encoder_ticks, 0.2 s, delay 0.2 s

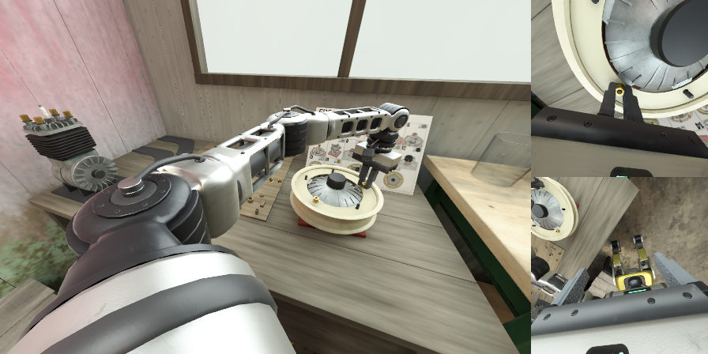R joints 163 -9 -133 54 -7 108 -135, 341 25 488, 0 0 -100, 0 -100 0, 110. L joints 89 33 -86 49 87 -92 -164, 593 311 112, 0 -1 -100, -1 100 -1, 13. Torso joints 362. Base. Head 60 35. Camera 85 76 453, 42 71 -57, 86 -51 0
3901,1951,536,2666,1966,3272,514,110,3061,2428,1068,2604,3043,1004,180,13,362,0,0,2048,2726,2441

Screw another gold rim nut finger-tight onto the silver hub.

3901,1951,536,2666,1966,3272,513,110,3061,2430,1068,2608,3043,1004,187,28,362,0,0,2048,2725,2440
